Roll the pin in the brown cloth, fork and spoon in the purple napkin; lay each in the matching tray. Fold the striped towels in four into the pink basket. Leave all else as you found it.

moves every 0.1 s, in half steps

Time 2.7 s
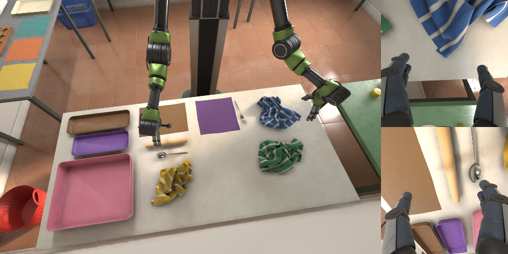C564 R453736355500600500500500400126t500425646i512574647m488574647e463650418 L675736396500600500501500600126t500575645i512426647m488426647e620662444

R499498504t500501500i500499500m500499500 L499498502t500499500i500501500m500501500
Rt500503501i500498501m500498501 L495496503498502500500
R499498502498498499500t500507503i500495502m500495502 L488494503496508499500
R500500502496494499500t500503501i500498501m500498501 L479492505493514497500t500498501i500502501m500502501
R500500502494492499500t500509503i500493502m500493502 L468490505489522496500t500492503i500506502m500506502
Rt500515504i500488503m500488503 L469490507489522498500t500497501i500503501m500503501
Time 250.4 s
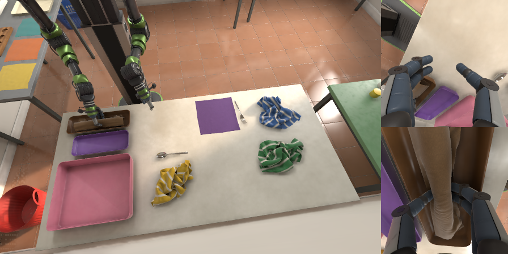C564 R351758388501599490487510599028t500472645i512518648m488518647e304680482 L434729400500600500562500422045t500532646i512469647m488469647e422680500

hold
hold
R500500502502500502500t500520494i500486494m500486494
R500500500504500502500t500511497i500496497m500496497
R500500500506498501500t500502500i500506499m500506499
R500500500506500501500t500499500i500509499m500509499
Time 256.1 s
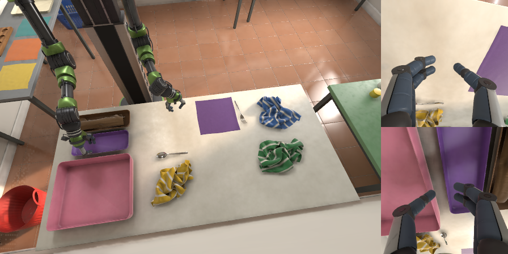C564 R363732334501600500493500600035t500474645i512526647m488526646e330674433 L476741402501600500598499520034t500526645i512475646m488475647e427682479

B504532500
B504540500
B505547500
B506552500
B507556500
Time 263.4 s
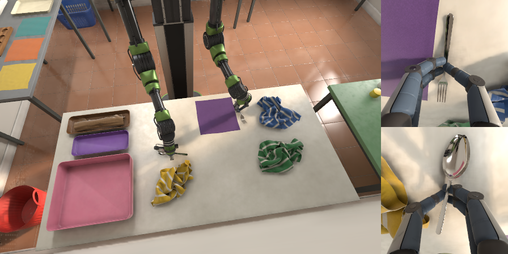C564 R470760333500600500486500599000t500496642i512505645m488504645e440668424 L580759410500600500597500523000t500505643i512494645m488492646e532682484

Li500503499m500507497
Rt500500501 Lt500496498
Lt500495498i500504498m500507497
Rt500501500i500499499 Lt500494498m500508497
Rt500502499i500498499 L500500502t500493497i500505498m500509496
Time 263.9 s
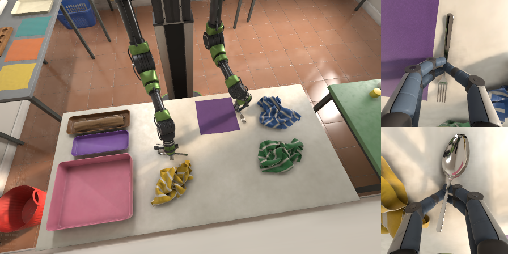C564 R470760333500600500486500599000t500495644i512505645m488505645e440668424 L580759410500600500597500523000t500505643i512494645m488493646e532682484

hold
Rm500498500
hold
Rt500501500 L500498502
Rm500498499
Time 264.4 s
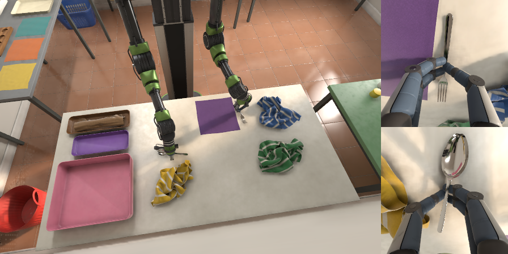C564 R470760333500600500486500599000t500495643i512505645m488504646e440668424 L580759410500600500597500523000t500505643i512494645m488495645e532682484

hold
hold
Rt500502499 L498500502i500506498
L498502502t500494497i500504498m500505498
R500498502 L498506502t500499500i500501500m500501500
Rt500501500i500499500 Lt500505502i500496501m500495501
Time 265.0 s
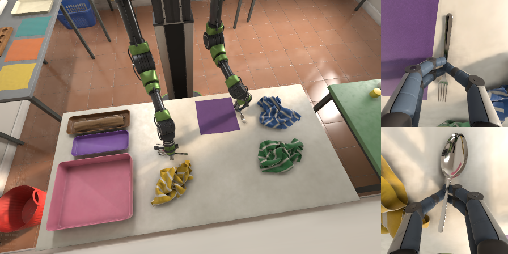C564 R470760333500600500486500599000t500495643i512505645m488504646e440668424 L580759410500600500597500523000t500505643i512495645m488495645e532682484

Rt500497501i500502500m500502500 Lt500507503i500494502m500494502
Rt500494502i500505501m500505501 Lt500508503m500493502
Rt500493502i500505501m500506501 Lt500509503m500495501
Rt500495501 Lt500510503m500498500
Lt500507502
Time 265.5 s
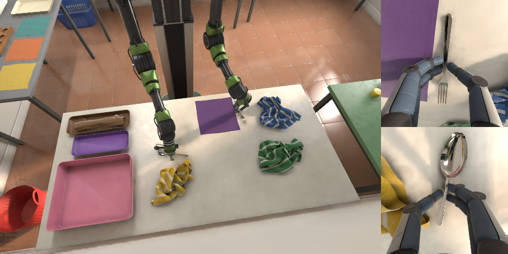C564 R471760333500600500486500599004t500489645i512510646m488510646e440668424 L580760410500600500597500523009t500514646i512489647m488489646e532682484

Rt500498500i500502500m500502500 Lt500502500i500499500m500499500
Rt500499500i500501500 Lt500499500i500498500
Rt500498500i500502500m500503500 Lt500498499
Rt500499500m500501500 Lm500499500
Rt500497500i500503500m500503500 Lt500501500i500498500m500498500
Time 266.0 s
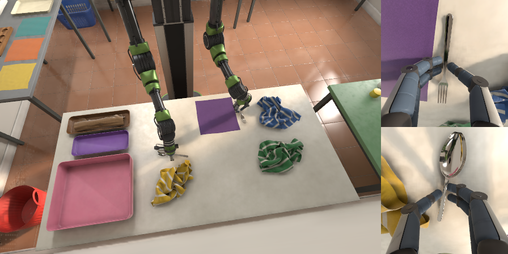C564 R470760333500600500486500599008t500487645i512512647m488512646e440668424 L580760410500600500597500523010t500514646i512487647m488488647e532682484

Rt500499500i500501500m500501500 Lt500501500i500499500m500499500
Rt500497500i500503500m500503500 Lt500502500i500498500m500497500
Lm500498500
R500498502
hold
Rt500499500i500502500m500502500 L500496500t500502500i500498500m500498500
Ri500501500m500501500 Lt500501500i500499500m500499500
Rt500498500i500502500m500502500 Lt500503500i500497500m500498500
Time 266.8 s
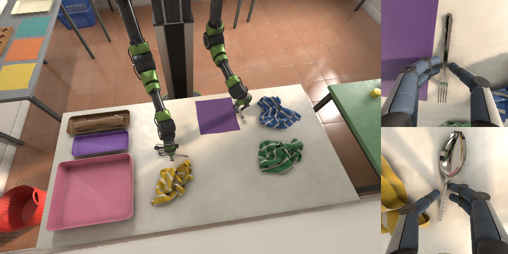C564 R471760333500600500486500599016t500483645i512516647m488516646e440668424 L580759410500600500597500523016t500517646i512484647m488484647e532682483

Rm500502500 Lt500502500
hold
hold
Rt500498500i500502500m500502500 Lt500501500i500499500m500498500
Li500499500
Rm500501500 Lt500501500
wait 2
R500498502502502500500
R502498502502506502500 L500498500
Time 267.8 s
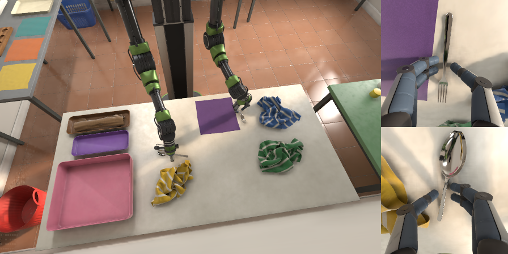C564 R471760333500600500487500599022t500480646i512519647m488519647e440668424 L580759409500600500597500523022t500520646i512481647m488481647e532682483

R504498502502510504500 L500498498498498500500
R508498501503514508500 L502500498496498500500
R510496501503516510500 L502500498494498503500
R510496501503518510500t500501500i500499500m500499500 L504500498494498503500t500499500m500501500
R508496499503518510500 L504498496494498503500
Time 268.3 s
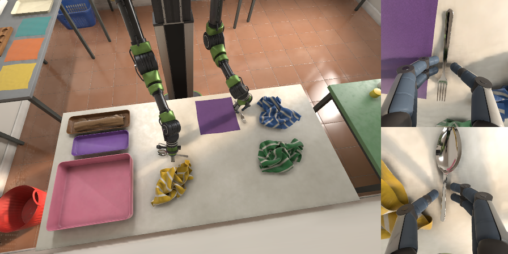C564 R472760333494600503498497600022t500480646i512519647m488519647e444665420 L581759409499600497597502524021t500520646i512481647m488481647e532682483

R508498501503518510500 L502498496494496503500
R508496499503518510500 L502498496
R508496501501518510500 L502500496496498500500
R506496501501514508500 L502500498496498500500
R504496502501510506500
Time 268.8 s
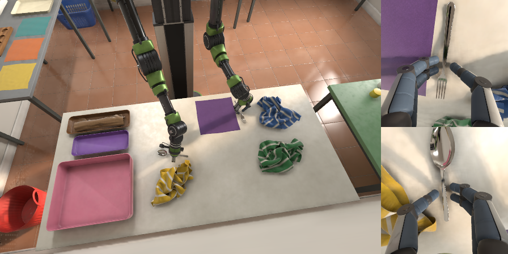C564 R474759332488599505510496599020t500481646i512518647m488518647e450658413 L581760407498600494596504526020t500519646i512481647m488482647e532682483

R500496502500506504500 L500498500
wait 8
L498500502
hold
L498502502
L498504502
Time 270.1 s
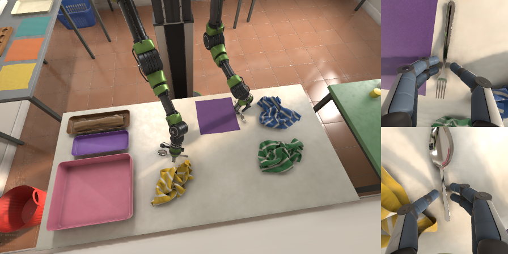C564 R474759332487599506512496599020t500481646i512518647m488518647e452655411 L582760407498600494596504527020t500519646i512481647m488482647e532682483

L498506502
L498498502t500501500
hold
hold
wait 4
R498498504
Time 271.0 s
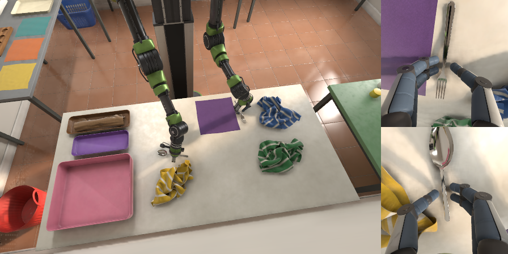C564 R474759332487599506512496599020t500481646i512518647m488518647e452655411 L581760407498600494596504527021t500520645i512481647m488482647e532682483

R498500504
R498502502
R498504502
hold
R498496502
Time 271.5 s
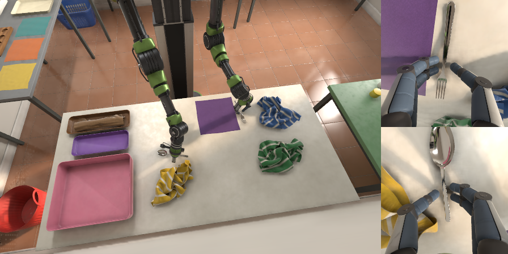C564 R475760332487599506512496599020t500481645i512518647m488518646e453651408 L581760407498600494596504527021t500520645i512481647m488482647e532682483

R496496504
hold
hold
Rt500499500
hold
R498498504
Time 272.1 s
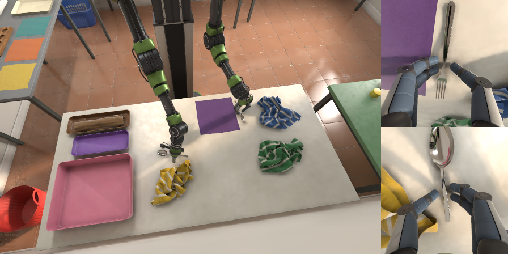C564 R474760332487599506512496599020t500481645i512518647m488518647e453653409 L581760407498600494596504527021t500520645i512481647m488482647e532682483

hold
R496500504t500501500i500499500 L498500502t500499500i500502500m500501500
Rt500502499i500498499m500498499 Lt500497499i500503499m500502499
R496502504t500506499i500495499m500496499 L498502502t500494498i500505498m500505498
Rt500508497i500493498m500493498 Lt500493497i500506498m500506498
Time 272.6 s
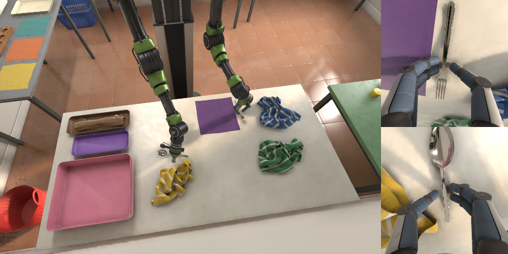C564 R474760332487599506512496599017t500482645i512516646m488517646e453652409 L581760407498600494596504527016t500517645i512484646m488484646e532682483

R498498504502500500500 Lt500493498m500505499
Rt500505498i500495499m500495499 L500500500500500502500t500497499
R496498504t500503499i500497499 Lt500497500i500503500m500503500
Rt500503500m500497500 Lt500504502i500498501m500497501
R497498506502500500500 Lt500501501i500500501m500500501
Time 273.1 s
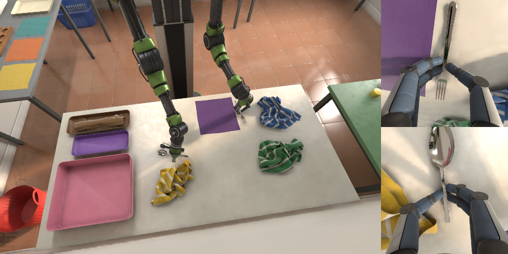C564 R474760332487599507512495599005t500489643i512511645m488512645e454650407 L582760407497600494596505527006t500512643i512488645m488488645e533682483

Ri500498500 L498500502498500502500t500498499i500502499m500502499
Rt500504499i500497499m500497499 Lt500495499i500505499m500505499
hold
Ri500497499m500497499
Lt500496499i500504499m500504499
Lt500497499i500503499m500503499
Lt500498499
Lt500499500i500501500m500501500
Li500502500m500502500
Lt500496499i500504499m500504499
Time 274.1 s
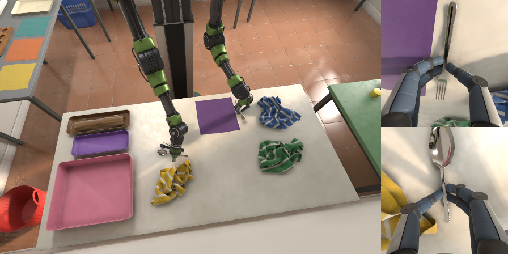C564 R474760332487599507512494599004t500489643i512510645m488511645e454649406 L581760407496600493596506527004t500511644i512489646m488489646e533682483

hold
Lt500495498i500505498m500505498
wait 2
R498494502e491518515 L498496500
R498490502e487532527 L498490500
R496486502e483538532 L498486500
R496482502t500504498e485530528 L498482502
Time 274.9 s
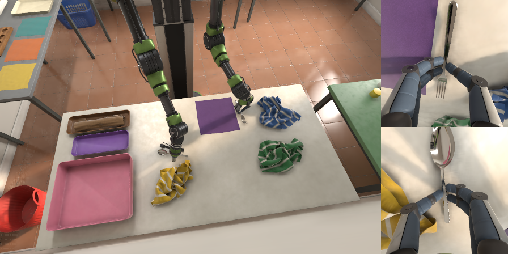C564 R474759332487599508512494599004t500489643i512510645m488511645e452654410 L581759407496600493596506526003t500510644i512490646m488490646e532682483

R496482504m500496499e488522523 L498484502
R498482504 L498484502
R498482504t500504499 L500484502
R498482504 L500484502
R498484504i500497499 L500484502
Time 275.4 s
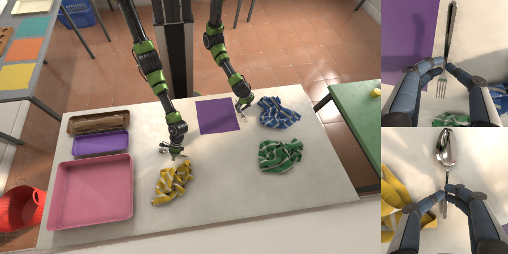C564 R474756333487599508512494599000t500493642i512508644m488508644e450659414 L581756407496600493596506526003t500510644i512490646m488490646e532682484

R498484504i500498500m500498500 L498484500
Rt500496503i500502502m500502502
Rt500498503i500500502m500500502
Rt500499503i500499502m500499502
Rt500502501i500497501m500497501
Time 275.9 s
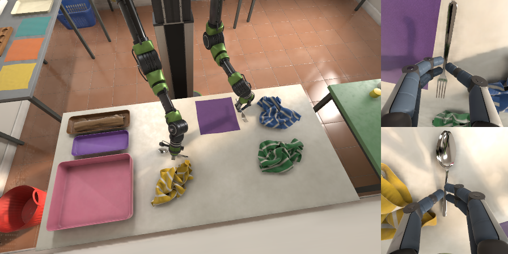C564 R474755333487599508512494599000t500491645i512508646m488508647e449660416 L581754407496600493596506527003t500510644i512490646m488490646e532682484

Rt500504500i500496500m500496500
Rt500502499i500498499m500498499
Rt500505498i500496498m500496498
Rt500508496i500494497m500494497
Rm500494498
Rt500502499i500498499m500498499
Rt500500501i500499500m500499500
hold
Rt500501500i500499500m500499500
hold
L498496502
R494494505498502498500 L498494502500502500500
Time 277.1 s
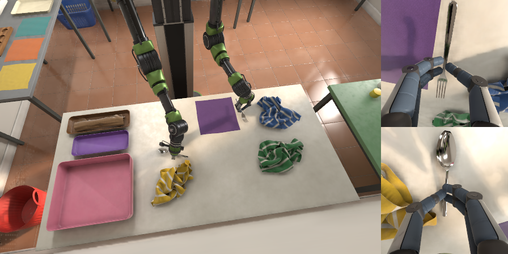C564 R474755333487599507512494599000t500495645i512504646m488504646e449660416 L581754407496600493596506527003t500510644i512490646m488490646e532682484

R490490505498504496500 L496488502500506498500
R485484508495508492500 L494480503500508498500
R481478510493512491500 L494474503500512498500
R477476512493514489500 L492470503500514498500
R475474513493514489500 L492468505502514498500
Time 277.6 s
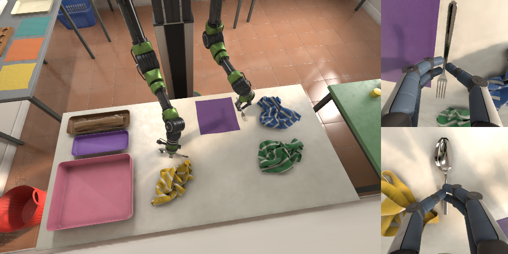C564 R472751334492600505518497598000t500495645i512504646m488504646e445666423 L581751407496600494598505520003t500510644i512490646m488490646e531682486

R477474512493512489500 L492470505502514496500
R477476510493512491500 L494472503502514496500
R483482510495510492500 L496476502500512498500
R487486507495508494500 L496482500
R492490505498504496500 L496490502500504500500
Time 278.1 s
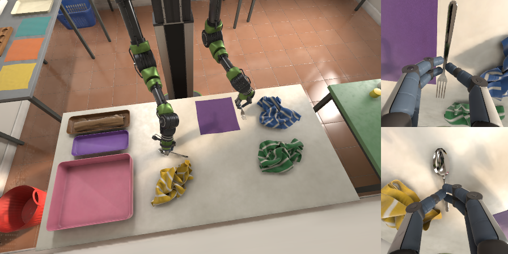C564 R468747336499600501525500597000t500495645i512504646m488504646e440671430 L580746408498600495599503512003t500510644i512490646m488490646e530682488

hold
R498498502 L498498502
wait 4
Rt500501500i500499500m500499500
Rt500488504i500512504m500512504
Rt500471508i500533507m500531507
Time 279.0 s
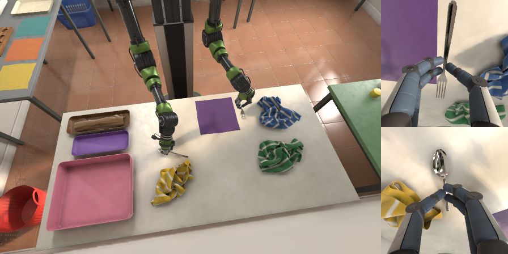C564 R467747336500600500526500596002t500490647i512509648m488509648e439672431 L579745408498600495599503511003t500510644i512490646m488490646e530682488

Rt500450506i500557504m500554504
Rt500444498i500559497m500557497
Rt500463496
Rt500474493m500524494
Ri500508497
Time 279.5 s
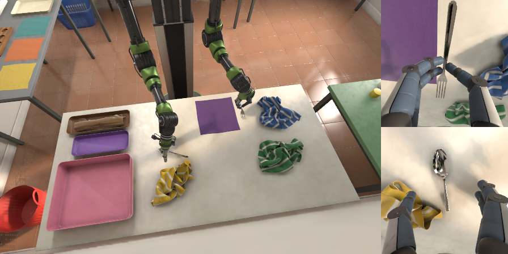C564 R467747336500600500526500596124t500430647i512572648m488571648e439672431 L579745408498600495599503511003t500510644i512490646m488490646e530682488

hold
Rt500499500i500501500m500501500
Rt500504501i500497501m500497501
Rt500501500i500499500m500499500
Rt500503501i500497501m500497501
Rt500505502i500495501m500495501
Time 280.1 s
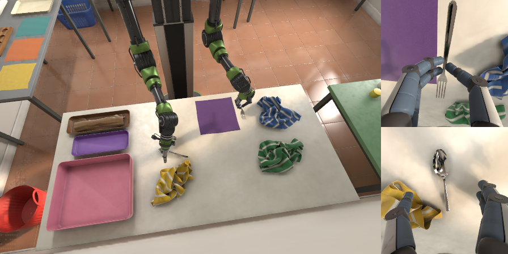C564 R467747336500600500526500596126t500428646i512572647m488572647e439672431 L579745408498600495599503511003t500510644i512490646m488490646e530682488

Rt500499499i500501499m500501499
Rt500501500i500499500m500499500
Rt500499498i500500499m500500499
Rt500501500i500499500m500499500
Rt500498499i500501499m500501499
Rt500501500i500501500m500501500
Rt500499499i500501499m500501499
Rt500501500i500499500m500499500
Rt500504501i500496501m500496501
Rt500503500i500496500m500496500
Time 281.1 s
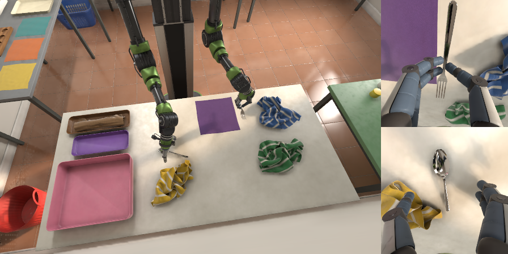C564 R467747336500600500526500596121t500430646i512569647m488569647e439672431 L579745408498600495599503511003t500510644i512490646m488490646e530682488

R500500500t500502500i500499500m500499500
Rt500498499i500501499m500501499
Rt500500499i500501500m500501500
Rt500504501i500497501m500497501
Rt500500499i500501500m500501500
Rt500503501i500497500m500497500
Rt500502499
Ri500497499m500497499
Rt500501500i500501500m500501500
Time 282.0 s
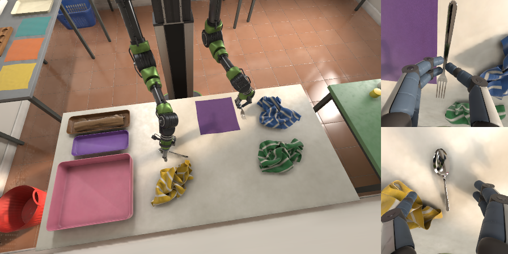C564 R468747336500600500526500596111t500437646i512565647m488565647e439671430 L579745408498600495599503511003t500510644i512490646m488490646e530682488

Rt500505501i500497500m500497500
Rt500499500i500499500m500499500
Rt500503500i500496500m500496500
R500500502t500499500i500501500m500501500
Rt500504500i500498500m500498500
Rt500499500i500501500m500501500
Rt500503500i500498500m500498500
Rt500499500i500501500m500501500
Rt500501500i500499500m500499500
Rt500505500i500497500m500497500
Rt500509501i500493501m500493501
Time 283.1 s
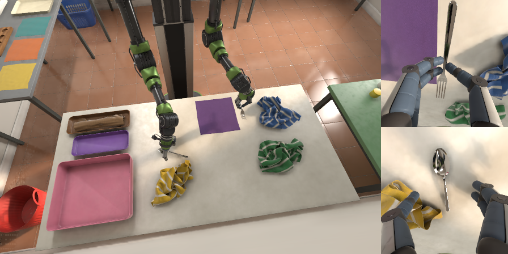C564 R468747336500600500526500596101t500442646i512560647m488560647e439671430 L579745408498600495599503511003t500510644i512490646m488490646e530682488

Rt500499500i500501500m500501500
Rt500500499i500499500m500499500
R498500502t500497499i500502499m500502499
Rt500503499i500497499m500497499
R500502502
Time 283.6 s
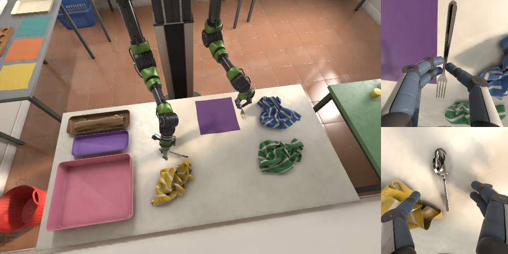C564 R468747336500600500526500596098t500443646i512559647m488559647e439671430 L579745408498600495599503511003t500510644i512490646m488490646e530682488

R500502500t500505500i500496500m500496500
R500502500i500495500m500495500
Rt500506500i500495500m500495500
R500502502i500495500m500495500
R500502502t500505500i500495500m500495500
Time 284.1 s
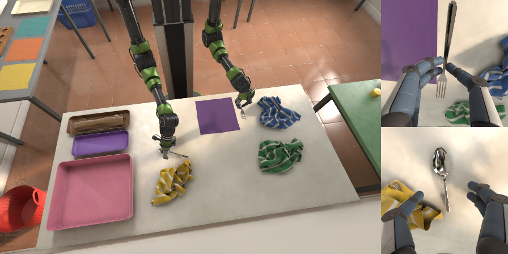C564 R468748335500600500526500596084t500451645i512551647m488551647e440671430 L579745408498600495599503511003t500510644i512490646m488490646e530682488

R500502502t500504500i500495500m500495500
R500502502t500505498i500495500m500495500
R500502500t500505497i500495500m500495500
R500502500t500506493i500495498m500495498
R500502500t500505494i500495497m500495497
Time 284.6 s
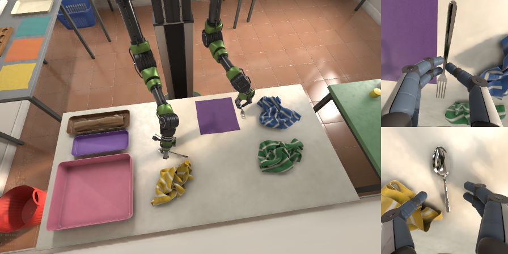C564 R468749335500600500526500596070t500457642i512545646m488545646e440671429 L579745408498600495599503511003t500510644i512490646m488490646e530682488

R500504502t500505493i500494493m500494493
R502504502t500504494i500495493m500495493
R502506502t500505493i500496493m500496493
R502506500t500505493i500496493m500496493
R500506500t500505495i500495493m500495493
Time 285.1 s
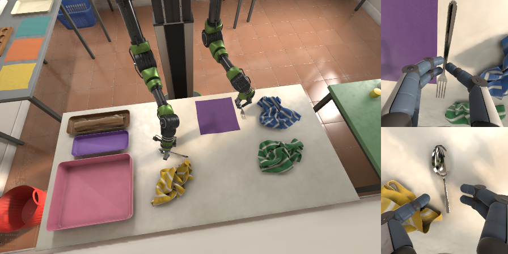C564 R469750335500600500526500596054t500465632i512536637m488536637e440670429 L579745408498600495599503511003t500510644i512490646m488490646e530682488

R500506500t500504498i500495494m500495494
R500508502t500505499i500495496m500495496
R500510502t500505500i500496498m500496498
R500510502t500505500i500496500m500496500
R500510502t500505500i500495500m500495500
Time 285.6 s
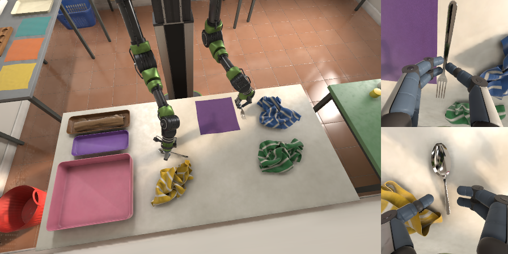C564 R469752335500600500526500596039t500473629i512529631m488529631e441670428 L579745408498600495599503511003t500510644i512490646m488490646e530682488

R498512502t500505500i500495500m500495500
R498516502t500505500i500495500m500495500
R498518502t500505500i500495500m500495500
R500522502t500505500i500495500m500495500
R500522502t500505500i500495500m500495500
